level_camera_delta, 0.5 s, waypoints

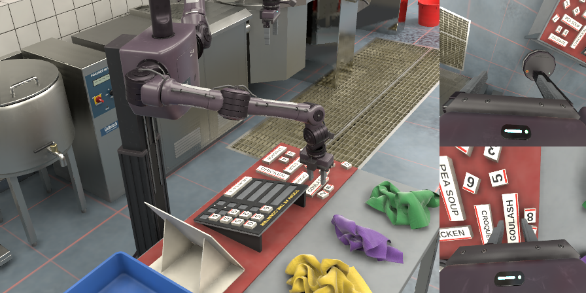R 291 1097 1500, 9 99 11, 79 0 -61, 38. L 171 742 2023, 0 100 0, -35 0 -94, 110. Base. Camera 1145, -3 53 85, 100 6 0

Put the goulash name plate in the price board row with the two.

R498520501500500500486 L500500500500500500500 B500500500
